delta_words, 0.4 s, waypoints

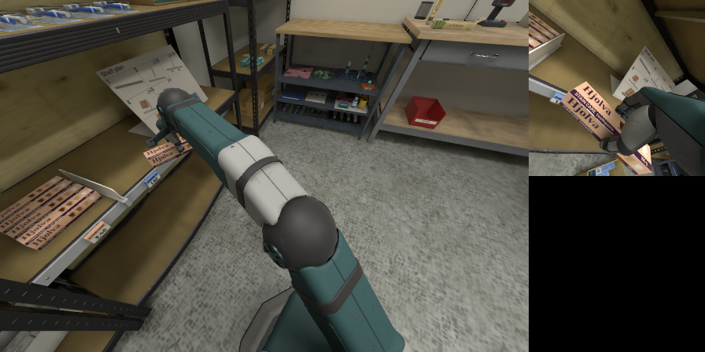R -295 376 466, -8 99 15, -70 -16 70, 40, tips 16 18 124, 21 73 125, 4 73 126. Base. Head 35 49. Camera 1128, 0 75 66, 100 0 0

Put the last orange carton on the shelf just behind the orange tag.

R up 1 tipaway 0 close 14t501515497i500492499m500495499 B499500629 E496500
